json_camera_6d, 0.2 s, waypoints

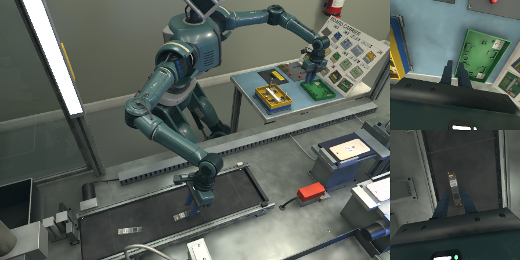R -16 267 963, -31 77 56, -39 -64 67, 32. L 600 -257 1472, 0 73 68, 96 -19 19, 14. Base. Camera 894, -1 -72 -69
{"right": {"position": [-0.016, 0.267, 0.963], "rotation": [-0.869, 0.010, -0.495, -0.386, -0.639, 0.665], "gripper": 0.032}, "left": {"position": [0.600, -0.257, 1.472], "rotation": [-0.269, -0.657, 0.704, 0.963, -0.186, 0.195], "gripper": 0.014}, "base": [0.000, 0.000, 0.000]}

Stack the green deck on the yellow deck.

{"right": {"position": [-0.016, 0.267, 0.963], "rotation": [-0.869, 0.010, -0.495, -0.386, -0.640, 0.665], "gripper": 0.032}, "left": {"position": [0.612, -0.242, 1.492], "rotation": [-0.258, -0.657, 0.708, 0.966, -0.183, 0.182], "gripper": 0.014}, "base": [0.000, 0.000, 0.000]}
